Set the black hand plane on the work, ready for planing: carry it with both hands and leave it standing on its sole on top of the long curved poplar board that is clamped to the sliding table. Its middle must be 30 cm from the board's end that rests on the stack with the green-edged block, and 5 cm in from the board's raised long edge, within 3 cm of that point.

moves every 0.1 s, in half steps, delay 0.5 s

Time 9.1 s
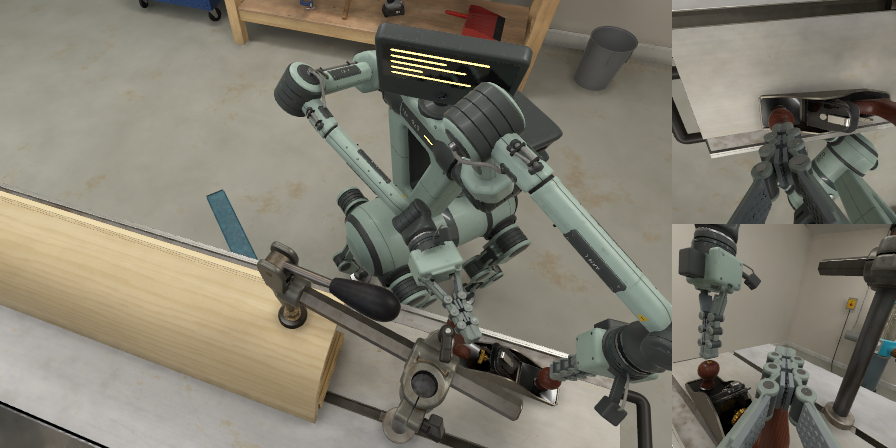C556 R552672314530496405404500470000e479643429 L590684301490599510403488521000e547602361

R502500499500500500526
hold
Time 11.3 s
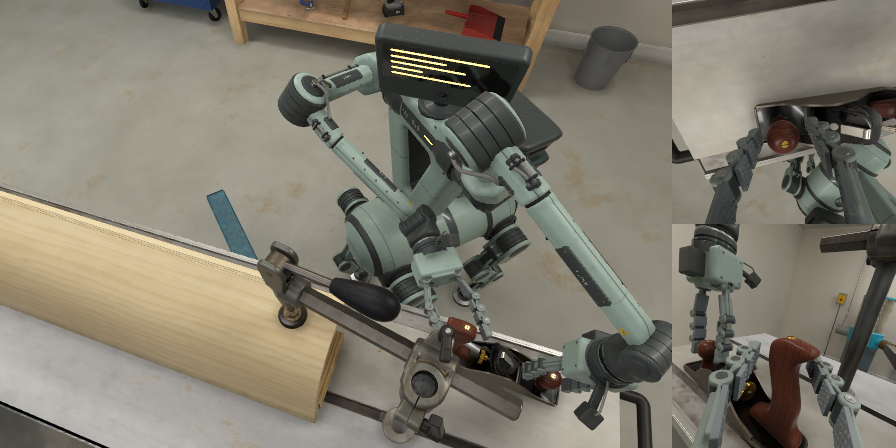C556 R552682316523496403403500477049e480647426 L589694300490599511405488529057e547604358

R503494501500500500500 L499498503
R503486501 L499490503
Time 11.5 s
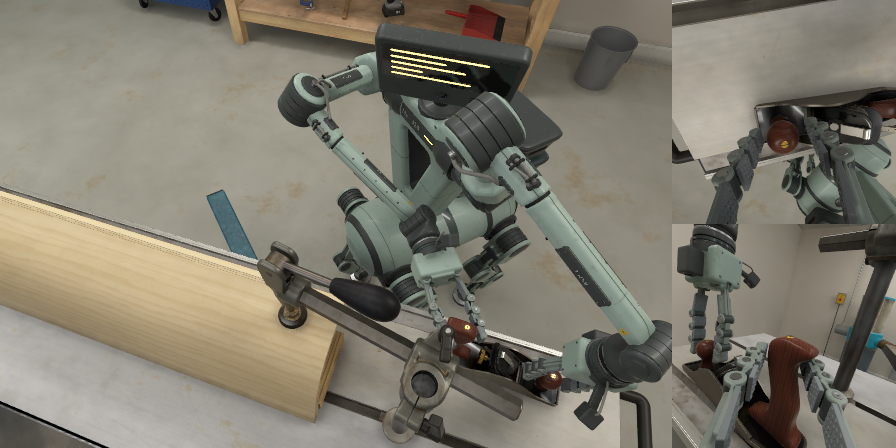C556 R552683316522497403402501478039e480647426 L589694300490599511405488528040e547604358

R503474503 L499478504
R501460504 L497464505
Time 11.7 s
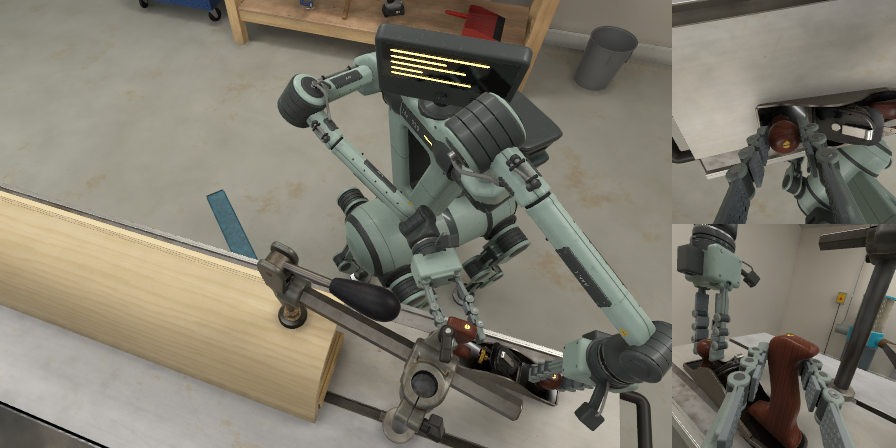C556 R552683316522496403403500478038e480647426 L589694300491599511405488528036e547604358

R500452506 L496456506
R499452504e503472514 L493458504
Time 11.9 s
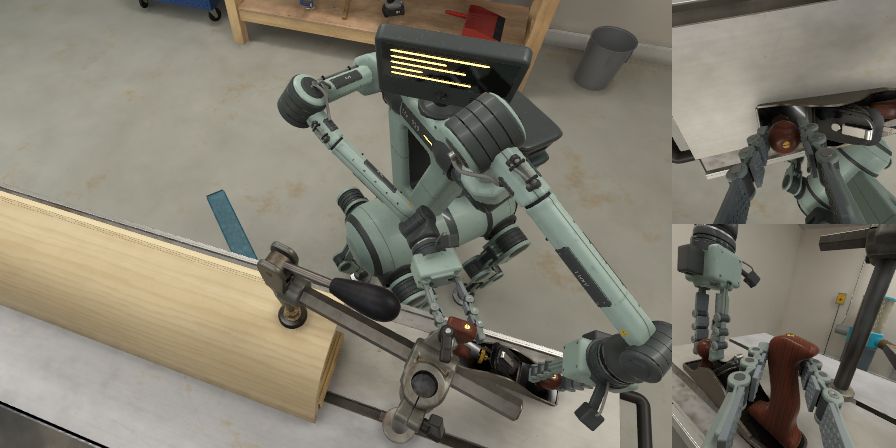C556 R552683316522497403403500478038e480647426 L589694300491599511405488528035e547604358

R499458503e504476511 L495464504
R501472502e500490506 L497476503
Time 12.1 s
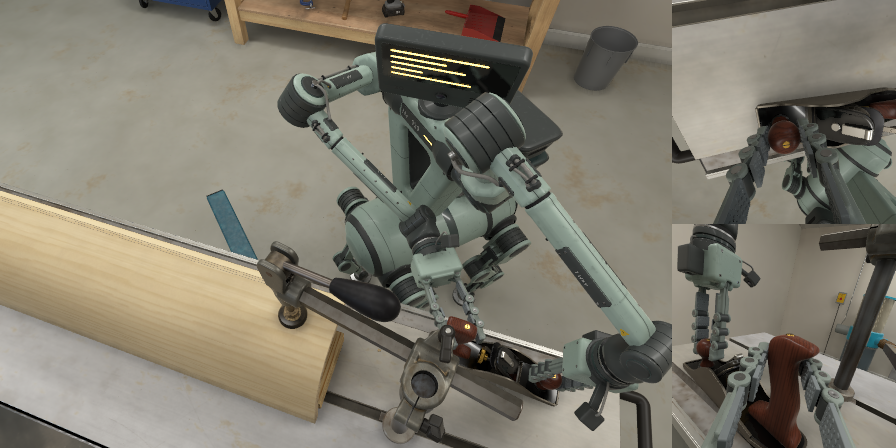C556 R552682317522498403403500478038e480645426 L590693300491599511405488528035e547604359

hold
R500488500
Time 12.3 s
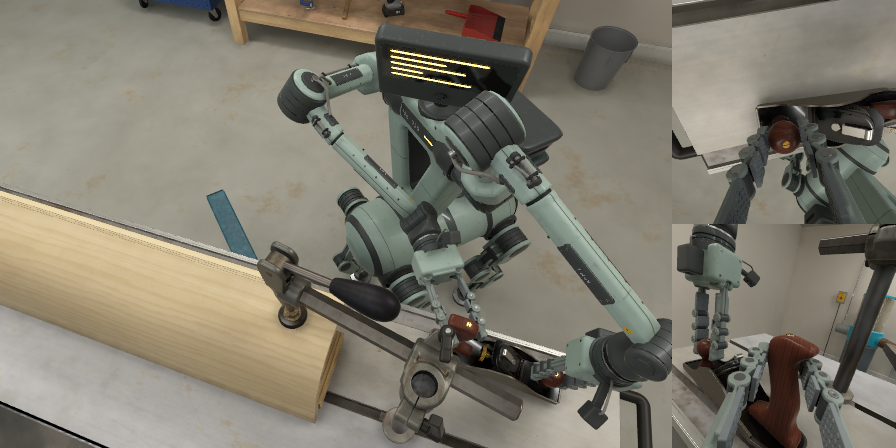C556 R552679317522498403402500478038e480642428 L589690301490599511405488528035e547603360

hold
R500484500 L496490501
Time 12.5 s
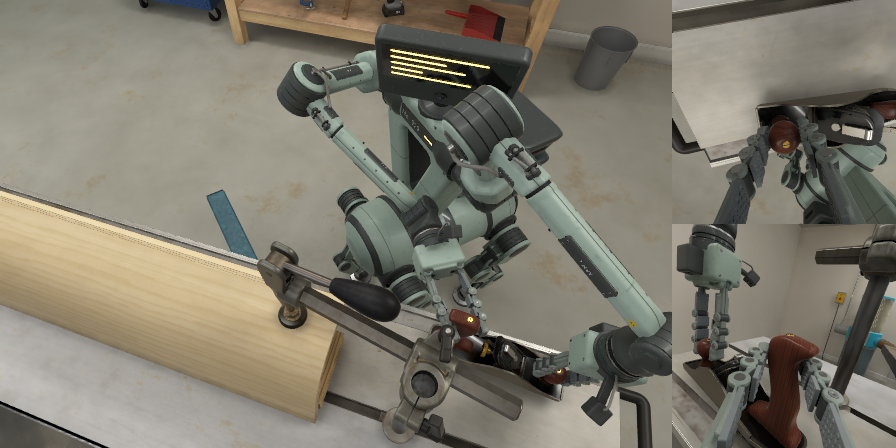C556 R551675317522498402402500478038e481639429 L589686301490599511405487529035e547602362

R496470501 L492476503
R491452505 L487456504
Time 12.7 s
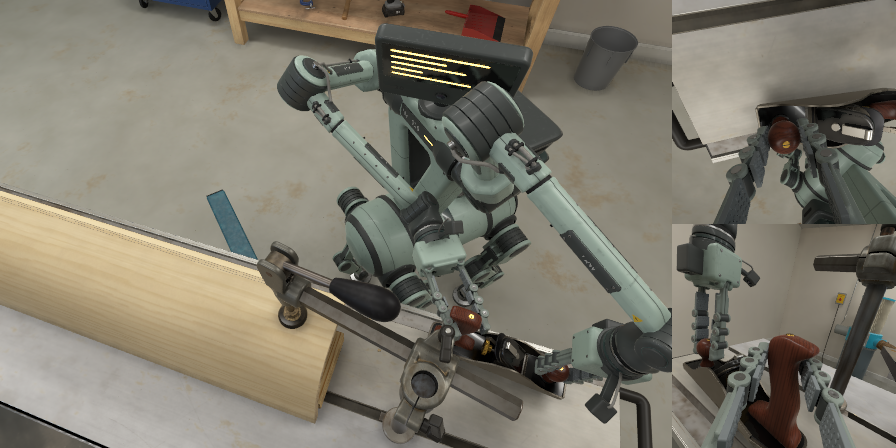C556 R551674317522498402402500478038e481639430 L589685301490599511405488528035e547602362

R482428508497500499500 L478434509500502500500
R472414511499502498500 L468418511502502499500e492490532
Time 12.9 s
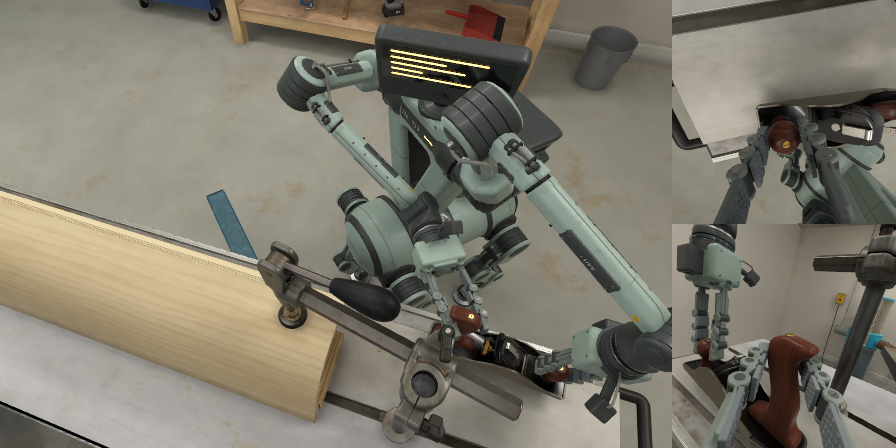C556 R551674317522498402402500478038e481639430 L589685301490599511405488528035e547602362

R463400515499502498500 L458406514504502499500e490490535
R457392516499502498500 L453398516503504497500
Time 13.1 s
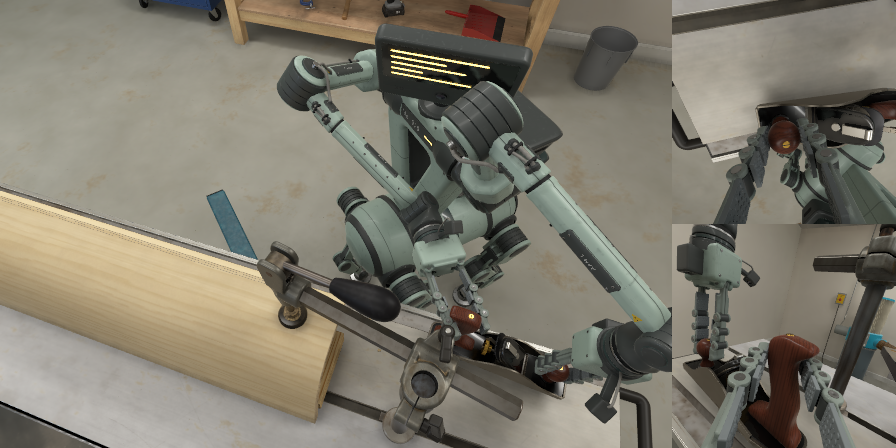C556 R551672317522498402402500478038e481638430 L589683301490599511405488528035e547602363

R450392521501504497500 L445398518504504499500
R444396523 L439402520504504499500
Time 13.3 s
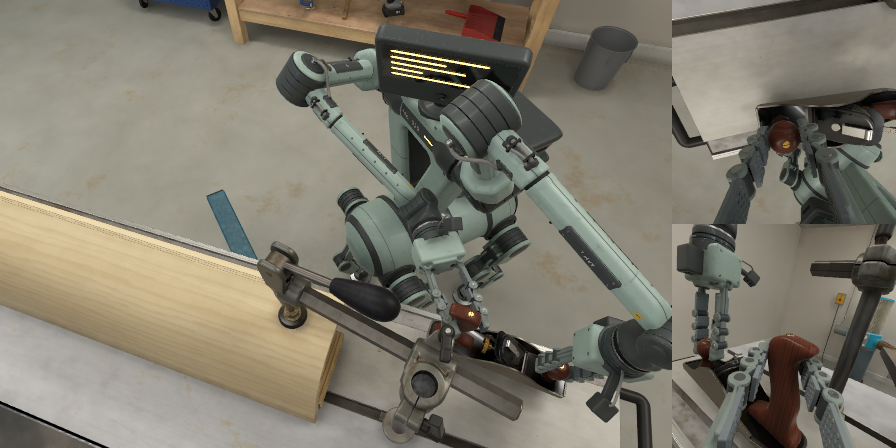C556 R549666318522498402402500478038e480634434 L587677302490599511405487529035e546602365

R437404525499502498500 L432412525
R427414528 L423420530501502497500
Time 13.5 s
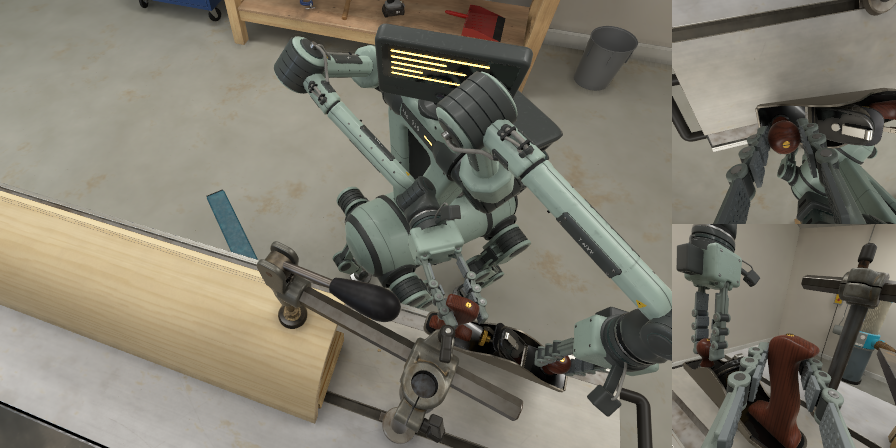C556 R545657319521500402402501479038e479627440 L582668303491599513405487529035e545601369

R418424532497500499500 L415430535e475504538
R411432532496498499500 L407442537500500500500e480502542
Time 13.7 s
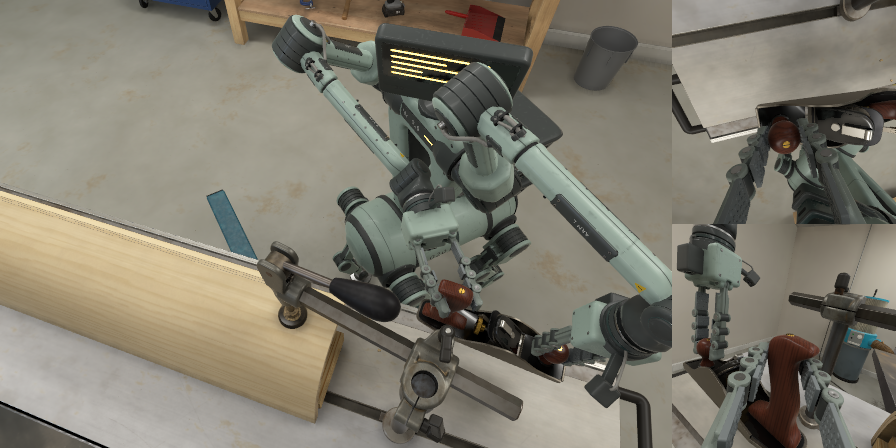C556 R539646321519502402402502481038e480620448 L577657305492599515405488530035e543600372

R408440533 L403450538e504490549
R406446533 L401456539500500500500e531478555
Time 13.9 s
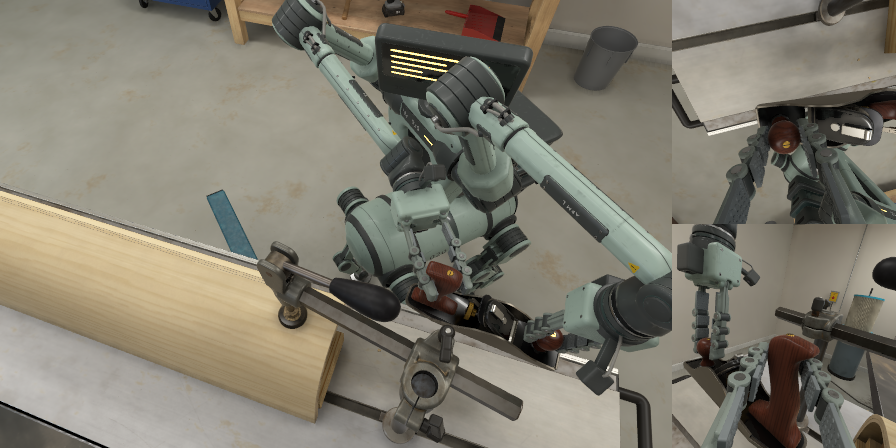C556 R532637324519503402402503481038e479615456 L570648307492598516406487530035e541601375

R404452536497498499500 L401460539498500501500e542476549
R402458535 L399464540e538480538
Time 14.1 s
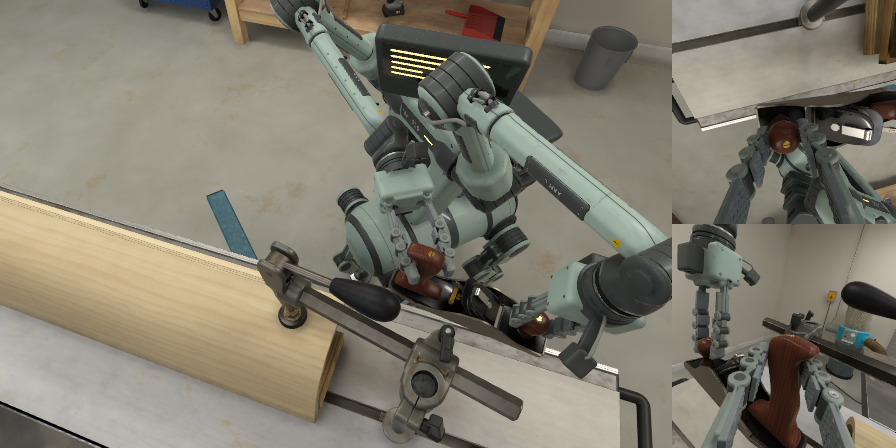C556 R523629327519503402402503481038e477613464 L561640310493598517405488530035e538601378

R400464535 L398470540499500503500e529486524
R400468535495500497500 L398476540e519492513
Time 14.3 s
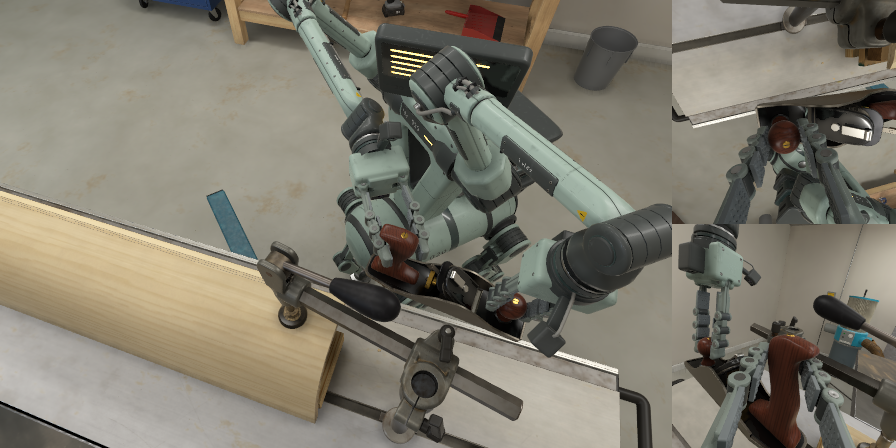C556 R512624331520503402402503480038e473614471 L550635314493598517405488529035e538600383

R398476536495500497500 L396484541e503498508
R398482536 L396490541501502502500e487504504
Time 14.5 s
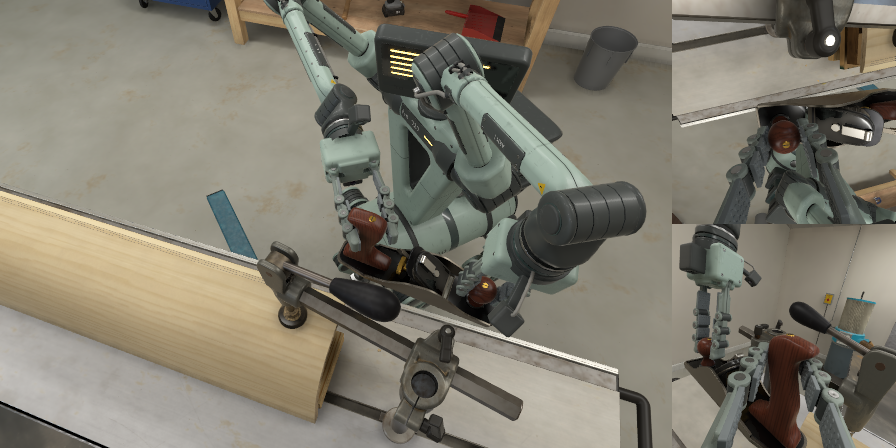C556 R502620334521503402402503479038e469616477 L539631318494598517405489528035e542598389

R398488536497498499500 L396494541501500502500e479508501
R400488535 L398496540e475512496
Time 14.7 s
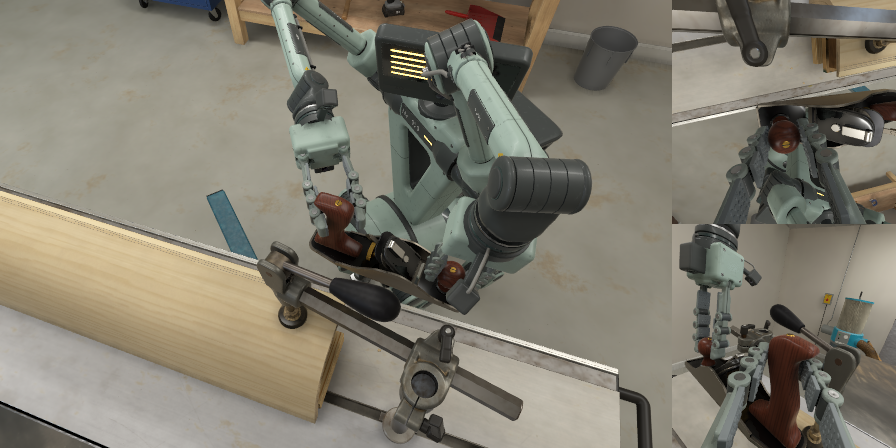C556 R490618338522503402402503478038e466618483 L528628322494598516404489527035e545596392

R400492535496500499500 L397498538e467518496
R399494533493498498500 L397502538499500503500e461520496
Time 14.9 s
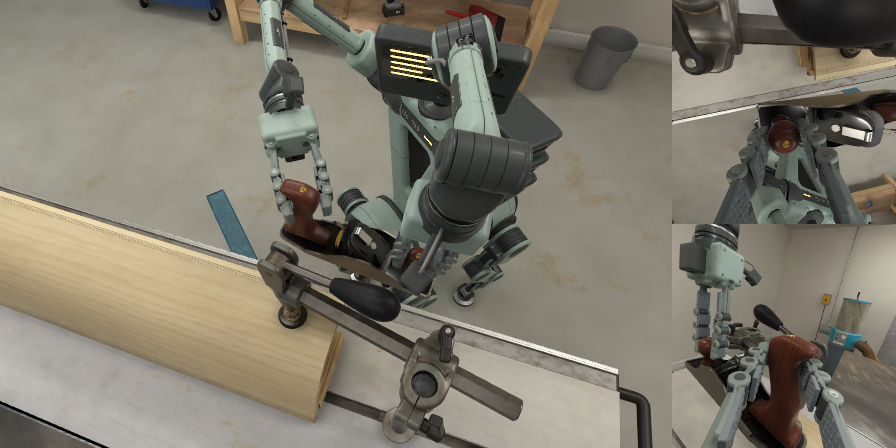C556 R479616342522503403403503478038e462622487 L517627326493599516404489527035e545596393

R398498530493498498500 L396506537497498503500e458522495
R399502525494498500500 L397510532497500505500
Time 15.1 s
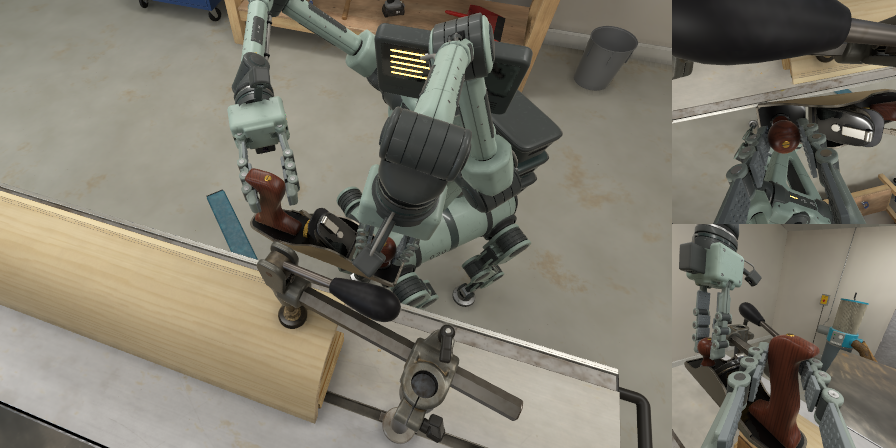C556 R470616345523503403403503477038e459626490 L508627329494599516404490526035e542597393

R401508512494498500500 L398516517497500505500
R401516495492498501500 L399524502497498503500
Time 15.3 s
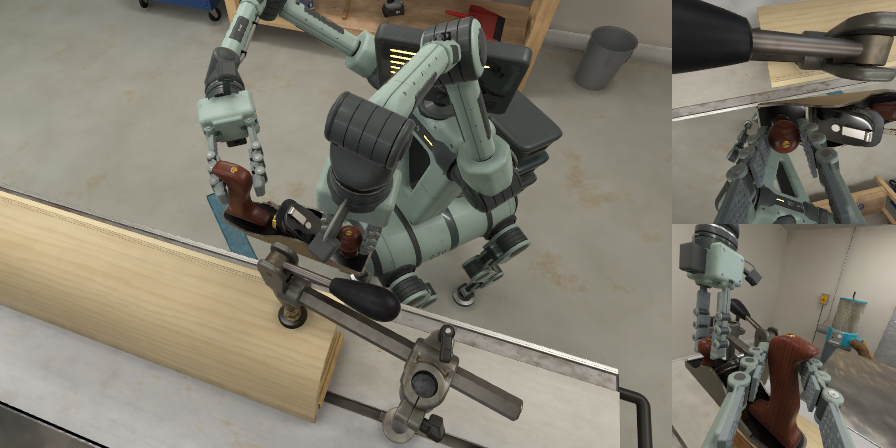C556 R456616350524503403403503476038e456630492 L494627335493599516404489525035e538599393

R406530478491498499500 L405538485497498503500
R417538471493498498500 L416546475497498503500
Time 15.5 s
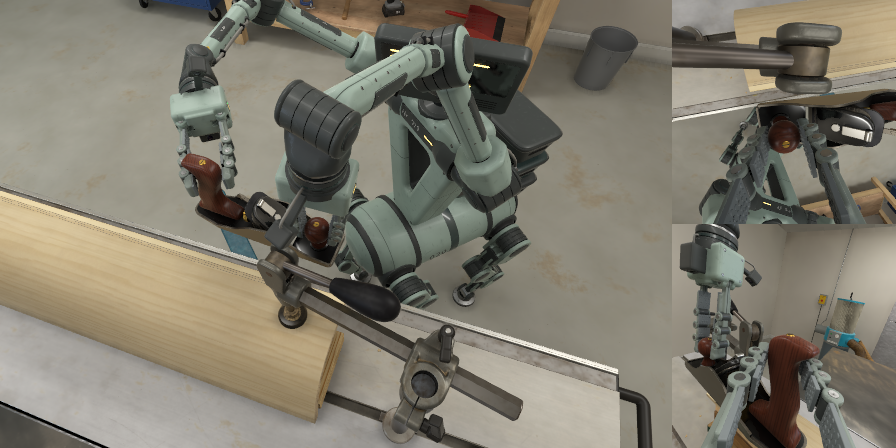C556 R447617352525502403403503475038e453635492 L485628338493599515404490524035e533602393

R439542468494498500500 L436550473
R459544472 L456552475497500505500
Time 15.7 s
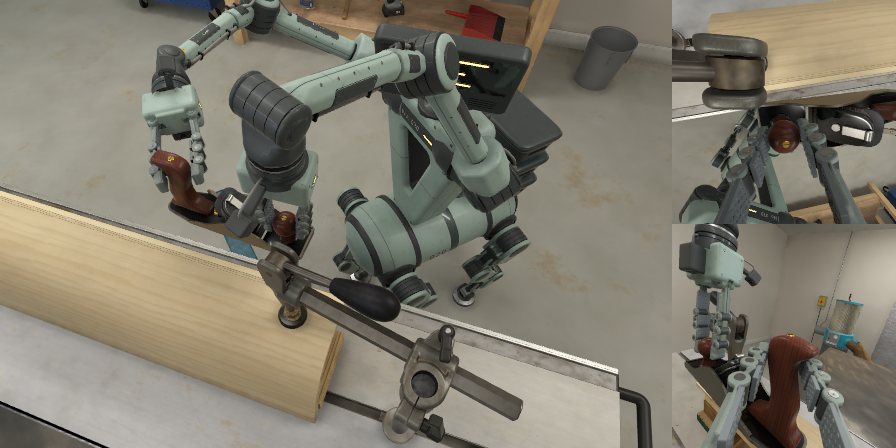C556 R432619355527501404404502473038e451640489 L471630341492599513403489523035e528605390

R477538480 L475546481
R487530487 L485536488
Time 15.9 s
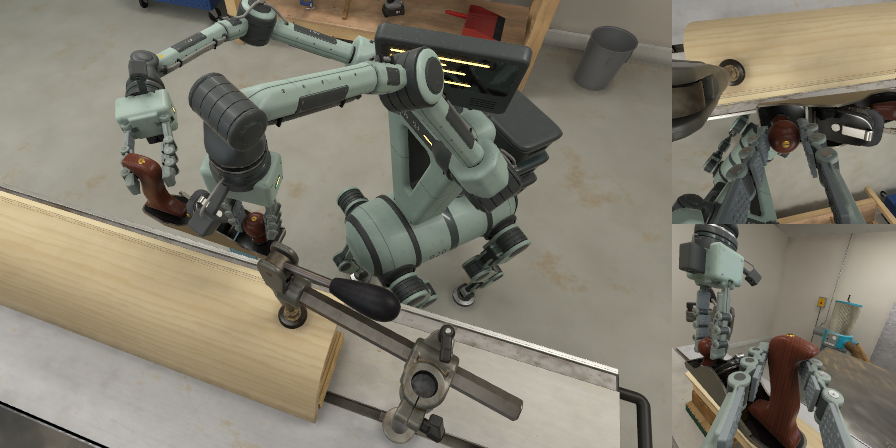C556 R421624353529499404404501471038e449646481 L460635339491599512403489522035e522610385

R497520492 L496526493
R503512495 L501514497
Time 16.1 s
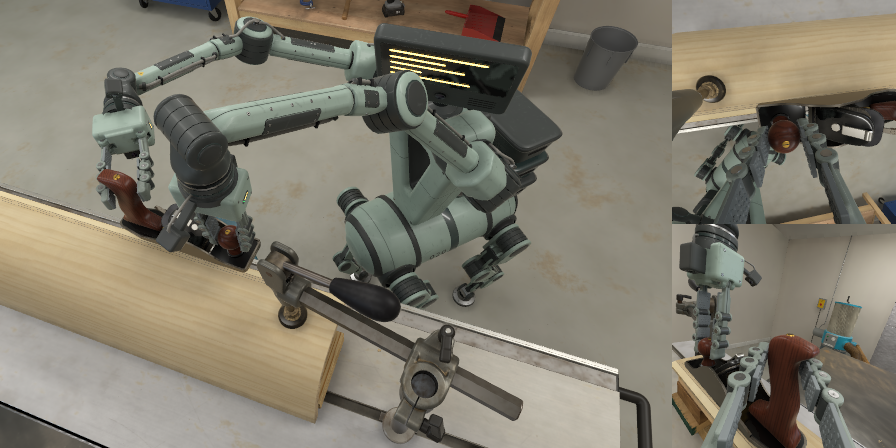C556 R413630350530499405405500470038e448651472 L452641336491599511403489521035e517616380

R504502499 L503506501
R504498501 L503502503
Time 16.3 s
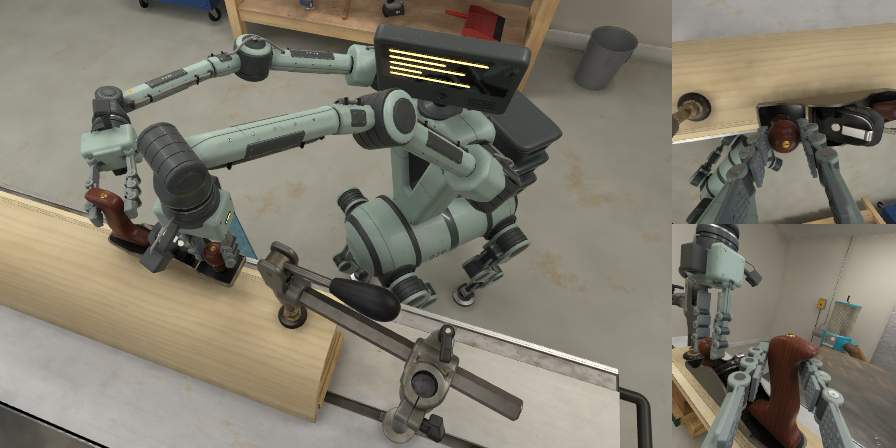C556 R410635348530498405405499470038e449655467 L449646334490599510403488521035e515618379

R504494501 L503498501
R506494498 L503500501
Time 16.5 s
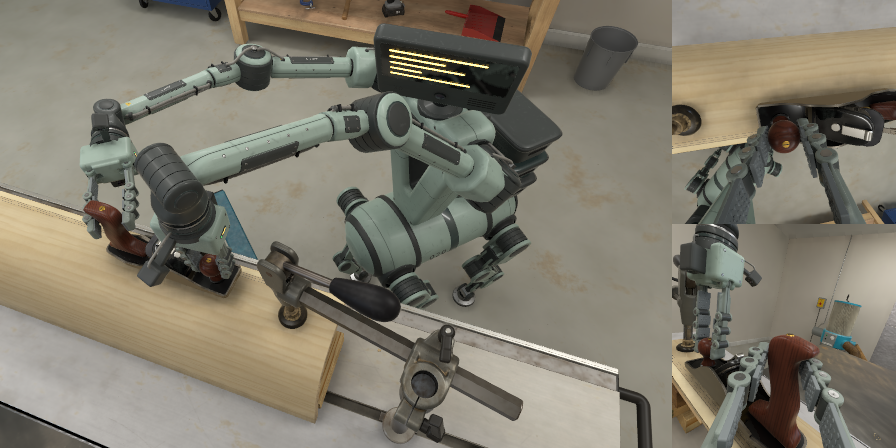C556 R409640346530498405405499470038e448658466 L447651333490599510403488521035e514619380

R506494498497500499500
hold
